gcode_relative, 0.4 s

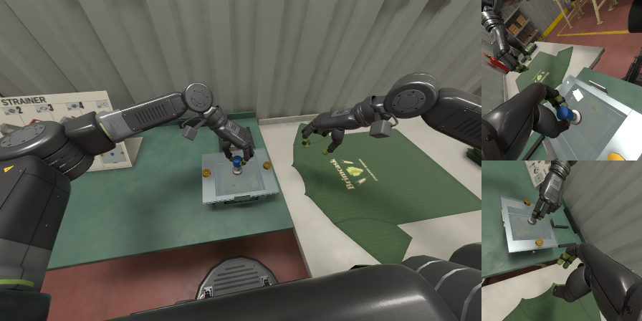R 379 -297 202, 0 0 -100, 73 69 0, 41, tips 15 19 124, 24 75 125, 6 75 125, -10 40 66, -22 40 60. L 411 -56 149, -1 0 -100, 36 93 0, 20, tips 14 -29 124, 24 -64 126, 5 -64 125, -10 -43 56, -22 -42 51. Base. Head -9 49. Camera 77 -14 554, 63 -10 -77, -16 -99 0

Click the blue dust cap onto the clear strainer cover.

T2 G91 G1 X-1.0 Y-0.1 Z-9.5 A0.0 B0.0 C0.0 S5.0
